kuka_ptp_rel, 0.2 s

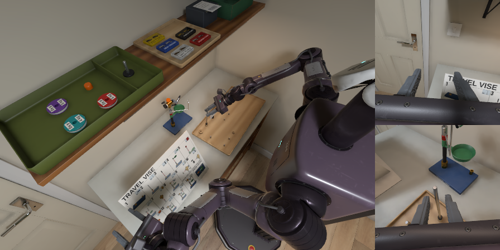R joints 72 81 -104 113 -10 -1 -108, 523 -251 147, 62 49 -61, 62 -79 0, 28. L joints 37 -12 45 130 60 -108 76, 482 438 377, 94 -1 -35, -1 -100 -1, 60. Torso joints 835. Base. Camera 254 392 988, 32 -49 -81, -87 -49 -5

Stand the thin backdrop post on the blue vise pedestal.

R: PTP_REL {A1 0.08, A2 0.00, A3 0.07, A4 -0.14, A5 -0.18, A6 0.26, A7 0.19}
R: GRIP(0.0)
